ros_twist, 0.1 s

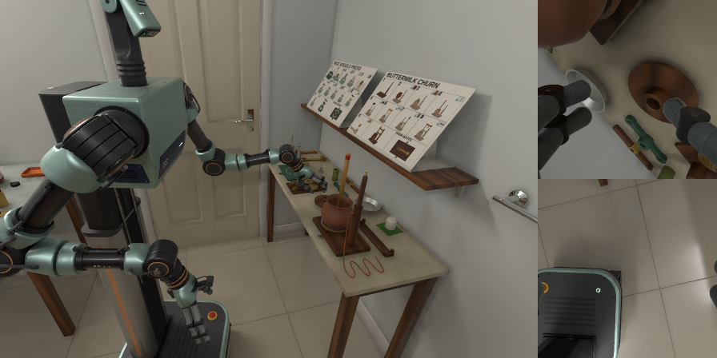R 241 -249 50, 37 4 -93, 9 -100 0, 126, tips 0 -75 146, 12 74 147, -12 74 147. L 642 337 121, 66 1 -75, -65 52 -56, 55, tips 0 37 145, 12 -36 146, -12 -36 146. Base. Camera 407 -735 758, 1 88 -48, 100 1 3

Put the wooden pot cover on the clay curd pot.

right_twist: {linear: {x: 0.000, y: 0.000, z: 0.000}, angular: {x: 0.00, y: 0.00, z: 0.00}}
right_gripper: {position: 0.126}
right_thumb: {thumb_x: 0.000, thumb_y: 0.000, thumb_z: 0.000}
right_index: {index_x: 0.000, index_y: 0.000, index_z: 0.000}
right_middle: {middle_x: 0.000, middle_y: 0.000, middle_z: 0.000}
left_twist: {linear: {x: -0.001, y: 0.062, z: -0.081}, angular: {x: 0.74, y: 0.31, z: -0.76}}
left_gripper: {position: 0.056}
left_thumb: {thumb_x: 0.000, thumb_y: 0.000, thumb_z: 0.000}
left_index: {index_x: 0.000, index_y: 0.000, index_z: 0.000}
left_middle: {middle_x: 0.000, middle_y: 0.000, middle_z: 0.000}
cmd_vel: {linear: {x: 0.000, y: 0.000}, angular: {z: 0.00}}
